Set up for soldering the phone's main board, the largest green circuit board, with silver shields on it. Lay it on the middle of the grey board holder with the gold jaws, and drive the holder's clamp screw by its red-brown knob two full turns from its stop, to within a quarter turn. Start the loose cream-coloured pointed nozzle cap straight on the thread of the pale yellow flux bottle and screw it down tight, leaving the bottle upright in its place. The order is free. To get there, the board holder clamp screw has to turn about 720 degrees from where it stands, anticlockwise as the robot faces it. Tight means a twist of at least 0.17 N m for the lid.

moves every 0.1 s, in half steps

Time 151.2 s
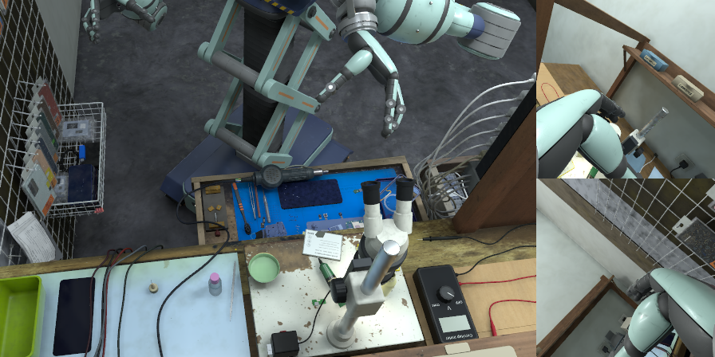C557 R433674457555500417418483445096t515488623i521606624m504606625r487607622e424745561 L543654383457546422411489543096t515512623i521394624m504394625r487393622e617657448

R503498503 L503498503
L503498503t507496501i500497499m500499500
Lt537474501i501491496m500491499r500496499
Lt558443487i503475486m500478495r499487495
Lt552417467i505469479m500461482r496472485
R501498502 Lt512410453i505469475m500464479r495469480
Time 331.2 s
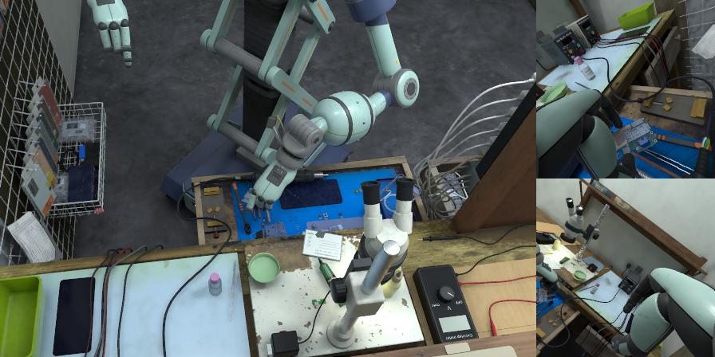C557 R435683444510595470532469410021t514522624i515573625m506543574r490540566e380657549 L507762408489599508557500582026t516480606i517425607m506455564r490458558e594727475

L463500505501538502500
L461502503501538502500
L461502503501538502500
L460504504501538502500
L458506506501540502500
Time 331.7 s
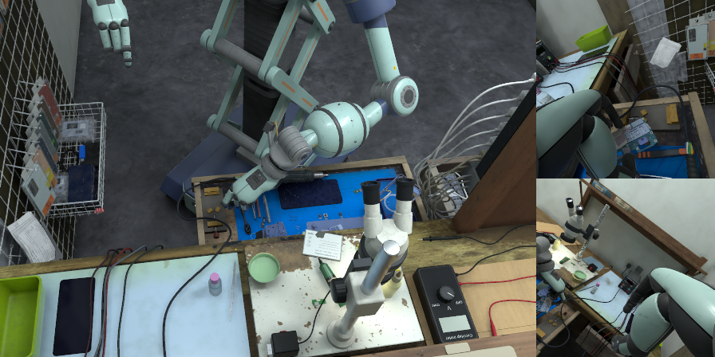C557 R435683444510595470532469410021t514522624i515573625m506543574r490540566e380657549 L497764409492599512582499557026t516480606i517425607m506455564r490458558e591723465

L458508506503540503500
L458510506503538503500
L458510506503538503500
L458510506503538503500
L458510506504538502500
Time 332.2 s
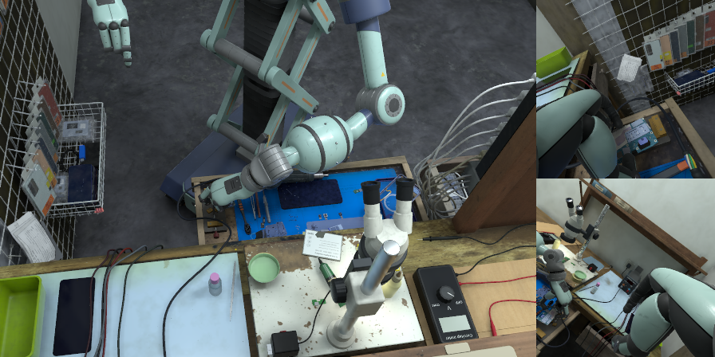C557 R435683444510595470532469410021t514522624i515573625m506543574r490540566e380657549 L485767410496598517597500525026t516480606i517425607m506455564r490458558e580722455

L461510506504534502500
L468508505501528502500
L482504507501516502500
hold
hold
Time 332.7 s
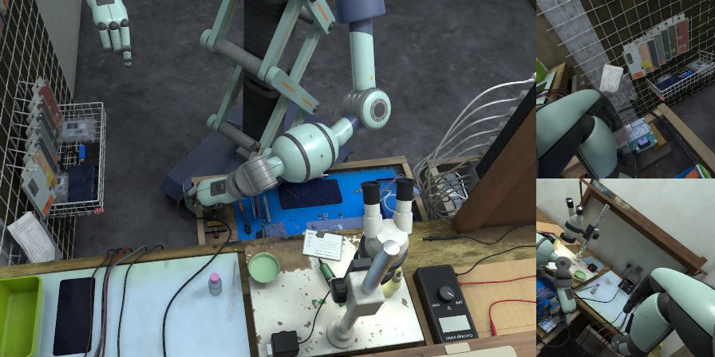C557 R435683444510595470532469410021t514522624i515573625m506543574r490540566e380657549 L480769411498598519600500508026t516480606i517425607m506455564r490458558e571721451

hold
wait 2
L503498500
L503498500
hold
hold
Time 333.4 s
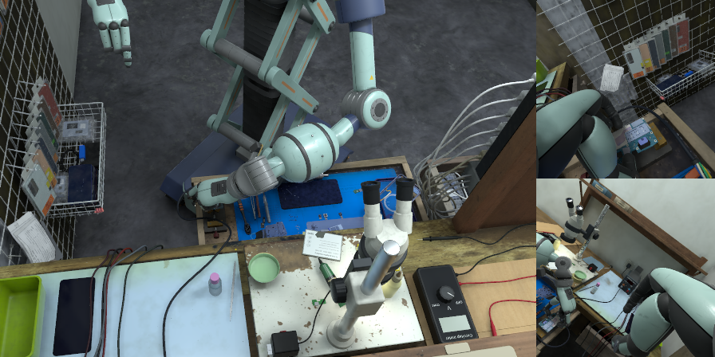C557 R435683444510595470532469410021t514522624i515573625m506543574r490540566e380657549 L480769411498598519600500508026t516480606i517425607m506455564r490458558e571721451

L502510499
L502518499
L502520499
L502514499
L503512500
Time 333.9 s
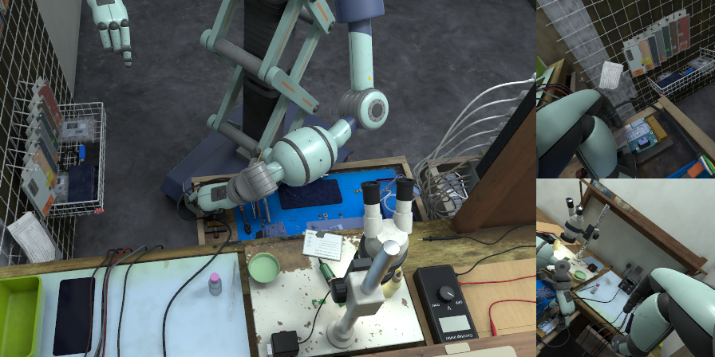C557 R435683444510595470532469410021t514522624i515573625m506543574r490540566e380657549 L480773410498598519600500508026t516480606i517425607m506455564r490458558e570722452

L501510502
hold
L501500502
hold
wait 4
L503496503
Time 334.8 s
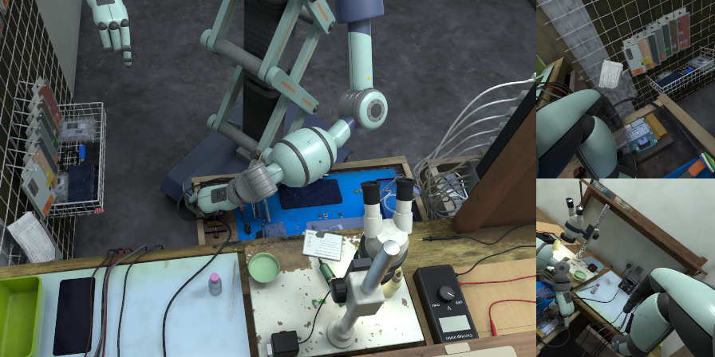C557 R435683444510595470532469410021t514522624i515573625m506543574r490540566e380657549 L480774410498598519600500508026t516480606i517425607m506455564r490458558e570722452

hold
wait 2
L501500502
L501502502
hold
L503500503
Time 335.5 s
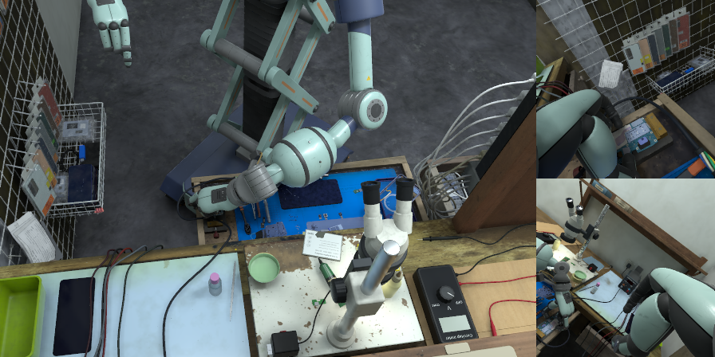C557 R435683444510595470532469410021t514522624i515573625m506543574r490540566e380657549 L480775410498598519600500508026t516480606i517425607m506455564r490458558e570722452

hold
hold
L501498502
hold
Lt501498500
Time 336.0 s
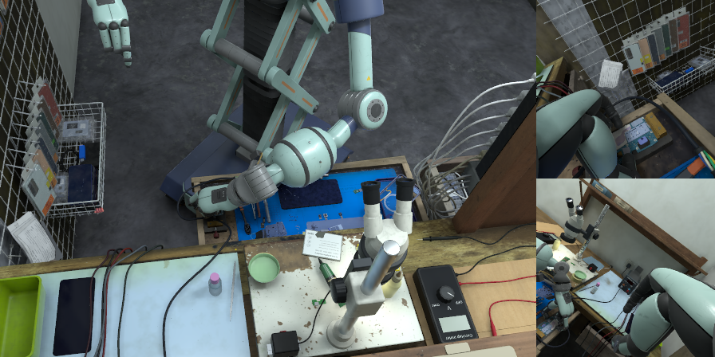C557 R435683444510595470532469410021t514522624i515573625m506543574r490540566e380657549 L480775410498598519600500508026t516480606i517425607m506455564r490458558e570722452

Lt500499500i500501500
Lt500501500i500499500
Lt499501500
Li500498500
Lt499503501i499497501m500501504r500501503
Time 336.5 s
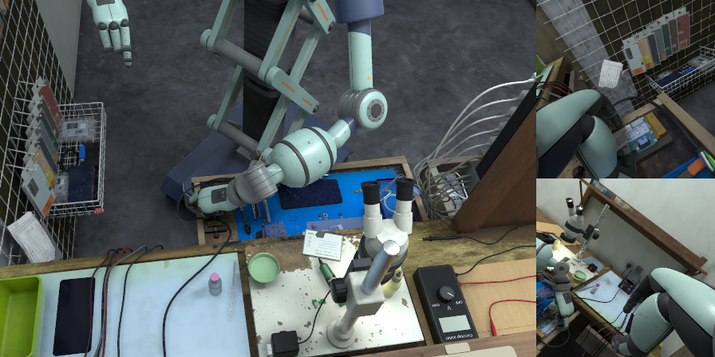C557 R435683444510595470532469410021t514522624i515573625m506543574r490540566e380657549 L480775410498598519600500508027t516482606i517424607m506455564r490458558e570722452

Lm500501507r500501505
Lt500503501m500501507r500501506
Lm500500506r500501505
hold
hold
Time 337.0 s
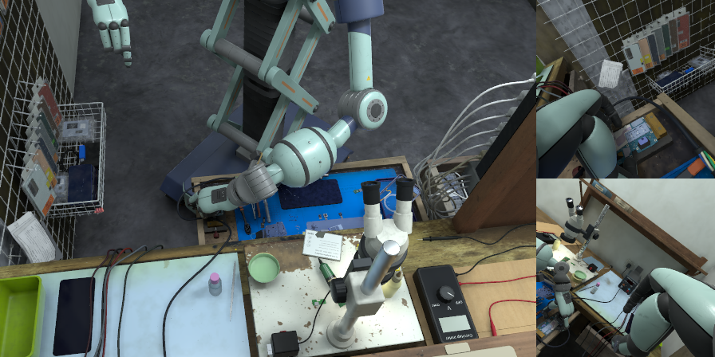C557 R435683444510595470532469410021t514522624i515573625m506543574r490540566e380657549 L480775410498598519600500508031t516485608i516422608m506456573r490460565e570722452

Lm500500501r500500501
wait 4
L501496502
L501492502
L501488502
L503484503
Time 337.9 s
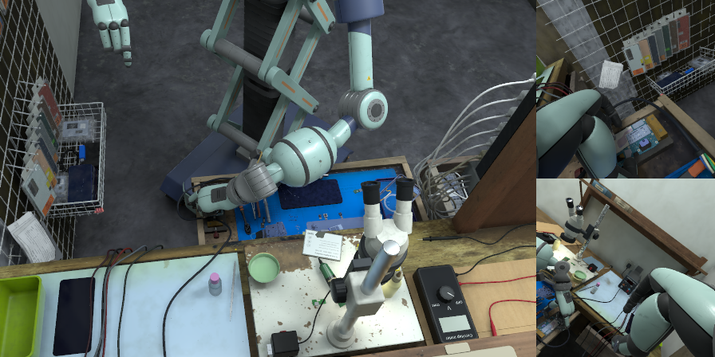C557 R435683444510595470532469410021t514522624i515573625m506543574r490540566e380657549 L480773410498598519600500508031t516485608i516422608m506456574r490460566e570722452

L503482503
hold
hold
hold
Rt501497500i500502500 L501472502t499502502i499498502
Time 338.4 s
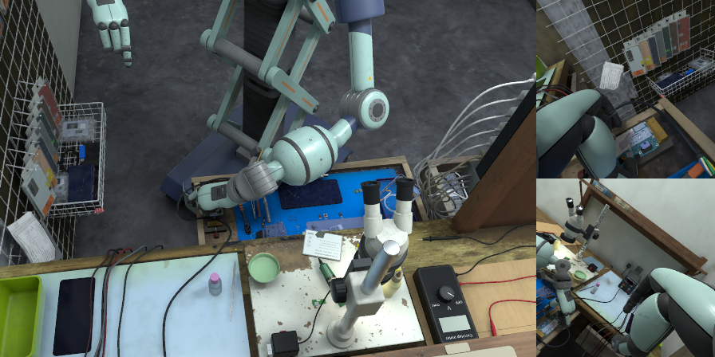C557 R435683444510595470532469410021t514522624i515573625m506543574r490540566e380657549 L480772410498598520600500508031t516485608i516422608m506456574r490460566e570722452

Rt501493500i500506500 L505446503497500500500t499506508i499494508
Rt501490500i500509500 L518428506493496504500t499508512i499491512
Rt500489500i500511500 L534428516488490504500t500509513i500490514
Rt500489500i500511500 L553428521481482508500t501510509i500490509
Rt500488500i500511500 L566434526476476509500t502510505e581492532
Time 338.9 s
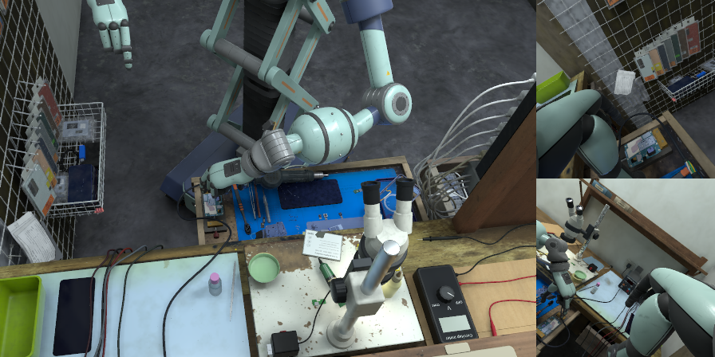C557 R435683444510595471532469410042t515508624i515587625m506543574r490540566e380657549 L488754412493599508598506517052t516498623i515407625m506456574r490460566e583718453

Rt500488500i500511500 L571436530472476510500t500511502i500491501e584492543
L569438531472476510500
L557448526478480508500
L542462520485486507500t499501500
L524480511491492505500
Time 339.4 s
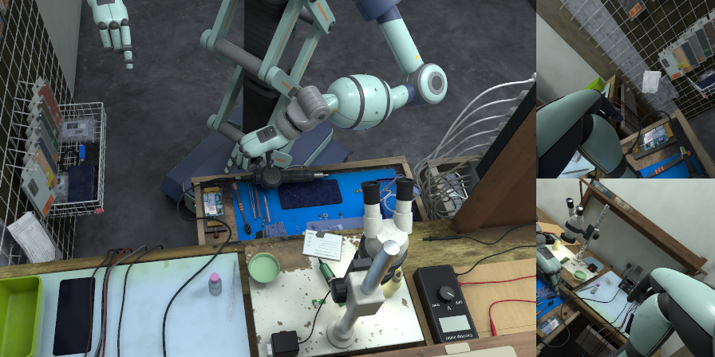C557 R435683444510595470532469410057t515497624i515596625m506543574r490540566e380658549 L502740418485598486593519532065t515508624i515399625m506456574r490460566e605714465

L509494505
hold
hold
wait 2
L504500502
L504502502
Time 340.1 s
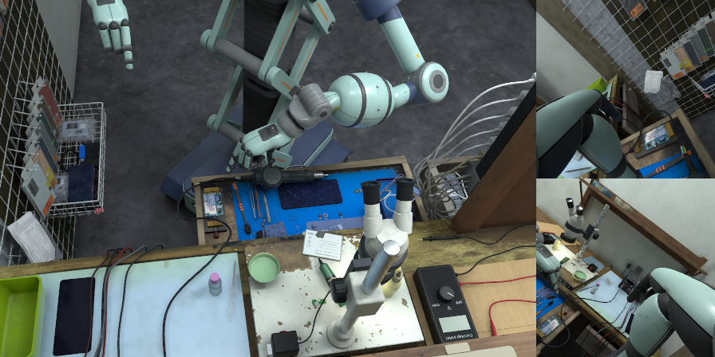C557 R435683444510595470532469410057t515497624i515596625m506543574r490540566e380658549 L502740418485598485593519532065t515507625i515399625m506456574r490460566e606714466

hold
hold
hold
hold
hold
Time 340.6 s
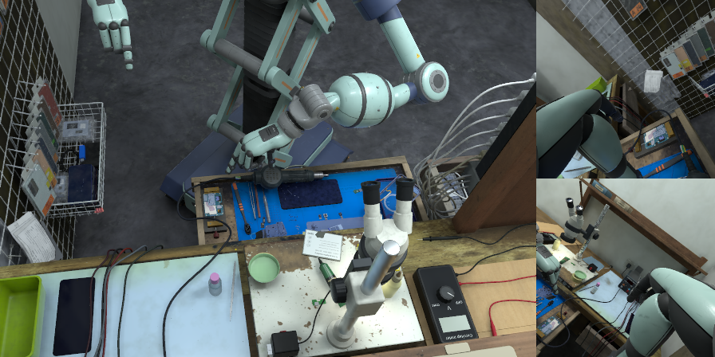C557 R435683444510595470532469410057t515497624i515596625m506543574r490540566e380658549 L502740418485598485593519532065t515507625i515399625m506456574r490460566e606714467

hold
hold
hold
hold
hold
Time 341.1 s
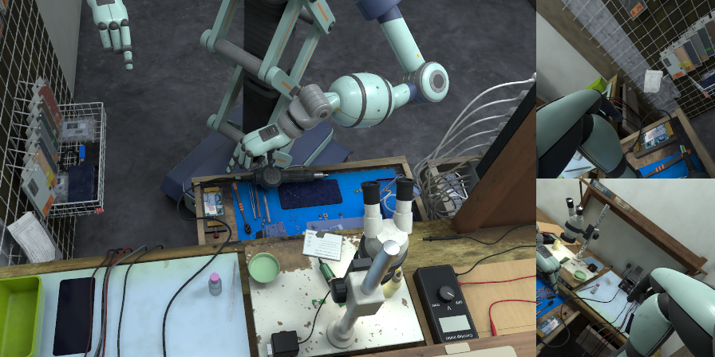C557 R435683444510595470532469410057t515497624i515596625m506543574r490540566e380658549 L502740418485598486593519532065t515507625i515399625m506456574r490460566e606714466

done
